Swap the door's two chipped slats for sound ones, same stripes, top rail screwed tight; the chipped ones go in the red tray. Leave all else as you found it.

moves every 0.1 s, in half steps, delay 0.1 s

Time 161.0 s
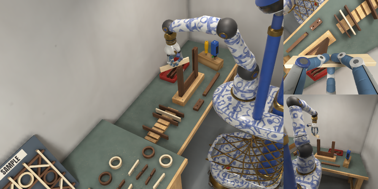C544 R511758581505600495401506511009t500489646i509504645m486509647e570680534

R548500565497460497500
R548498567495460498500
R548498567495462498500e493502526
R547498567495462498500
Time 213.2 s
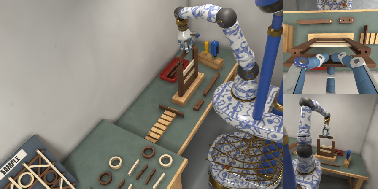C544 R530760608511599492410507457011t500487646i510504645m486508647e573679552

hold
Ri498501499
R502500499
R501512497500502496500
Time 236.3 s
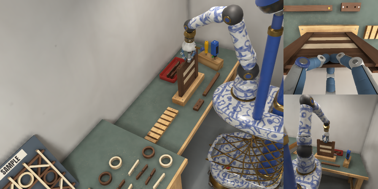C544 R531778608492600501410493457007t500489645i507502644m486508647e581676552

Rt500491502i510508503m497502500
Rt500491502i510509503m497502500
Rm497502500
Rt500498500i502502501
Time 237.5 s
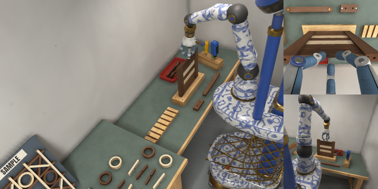C544 R534766608493600501410494457026t500479647i518511647m482511647e588674550

R571494510499500496500m496502500
R591498511500500494500t500496500i504502500m496502500
R602500513500500494500t500495500i505503500m495503500
R606508511500500494500i504502500
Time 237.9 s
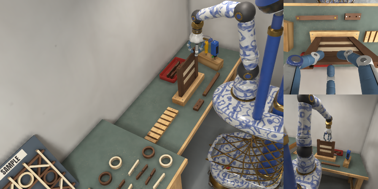C544 R549766610495600501410496457034t500475647i521513647m478513647e598672549

R602524513500500494500t500494500i506503500m494503500
R586546510500500494500t500497500i503502500m497502500
R561570508500500494500t500495500i505503500m496502500
R538592504
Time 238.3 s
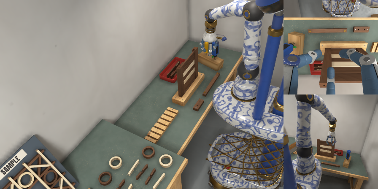C544 R569773612498600500410498457046t500469647i527515647m473516647e602672549

R518604501
R507608501
R501612502
R500612500
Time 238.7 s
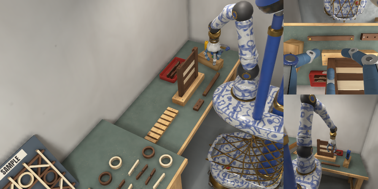C544 R572798613500600500410500457052t500466647i530517647m471517647e585676559

R501612497500500500500e424544574
R502610499e440550580
R500606500
R499590498
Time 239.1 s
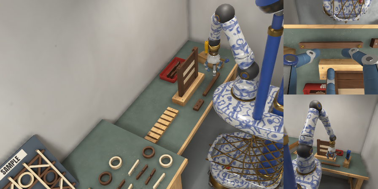C544 R572818613500600499410500457052t500466647i530517647m471517647e572686575

R499564498
R497540499
hold
hold
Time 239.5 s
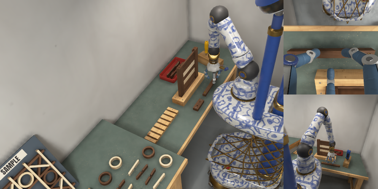C544 R572831612500600500410500457052t500466647i530517647m471517647e571692584

R500498500
hold
R498506501
R496520501500498500500
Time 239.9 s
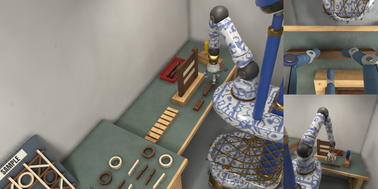C544 R572831612500600500410500457052t500466647i530517647m471517647e572692585

R497532503t500501500i499499500
R496540501
R498540501t500502499i497498499m503499499
R498534501t500506499i493496498m507496498
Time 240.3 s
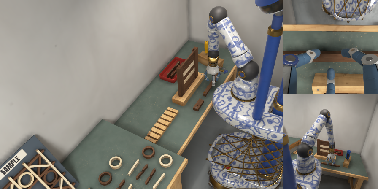C544 R571838613500600500410500456051t500467647i529517647m471517647e572697592

R500522500t500502499i497499499m502499499
R500510500t500500501i501501501m499500501
Rt500498501i503502501
Rm498501501
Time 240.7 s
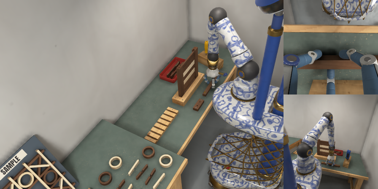C544 R571842613500600500410500456045t500469646i526515646m474515646e573700595

Rt500505500i496497500m504498500
Rt500510500i491494500
Rt500506500i491495500m505497500
Rt500505500i495497500m504497500
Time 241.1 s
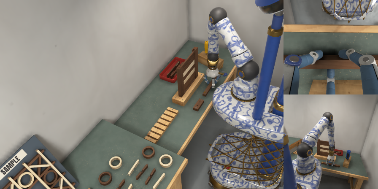C544 R571842613500600500410500456034t500476647i521512647m476514647e573700595

Rt500503500i497499500m504497500
Rt500503499i497498499m503498499
Rt500506498i492496497m507496497
hold
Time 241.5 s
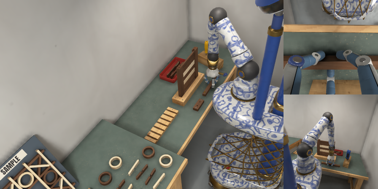C544 R571842613500600500410500456030t500478646i519510647m478513647e573700595

Rt500506498i492497497m509495496
Ri495499498
Ri495501499m508495497
hold
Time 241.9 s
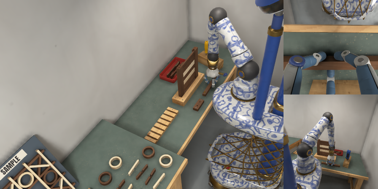C544 R571842613500600500410500456026t500480646i516508646m478513647e573700595

hold
R500486500
R502470499t500503499i496502499m507495497
R502452499t500502499i496503499
R500436500e485458437
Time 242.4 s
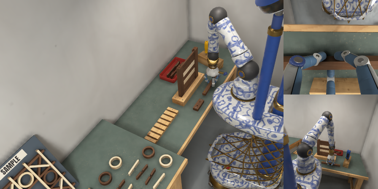C544 R572838613500600500410500456027t500480646i516508646m477513647e572695590

R498416501i497499498m507496497e488448416
R498400501e502444404
R500390500
R500388500i497500499
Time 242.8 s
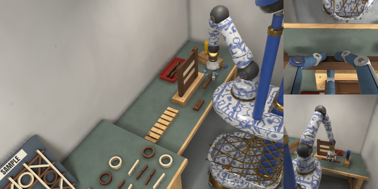C544 R571816613499600500410499456026t500480646i516507645m477513647e573684571

R501388502
R499388503
R499388503
R499386503
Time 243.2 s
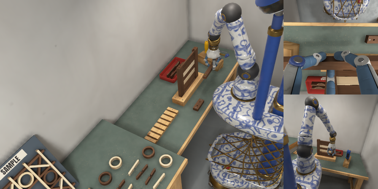C544 R571796613499600500410499456026t500480646i516507645m478513647e588675555

R501390502
R499388503i496501499m506496498
R489394500500502500500
R478404498
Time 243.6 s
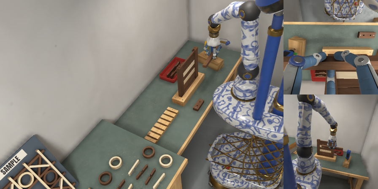C544 R571773613500600500410500456026t500480646i516507645m477513647e605672548

R454424497
R429446494
R407470490
R400488488
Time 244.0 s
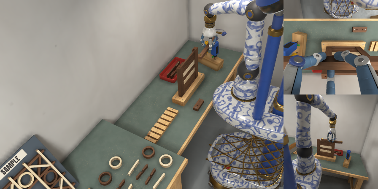C544 R560759612500600500410500457027t500480646i516508645m477513647e603672548

R396496488
R398500487
R412500490
R432502493
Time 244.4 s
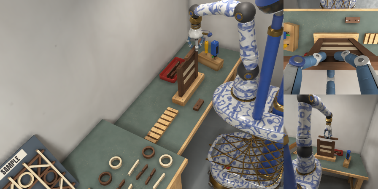C544 R539758609500600500410500457027t500480646i516508645m477513647e589674550

R459512495
R478520498
R491514499
hold
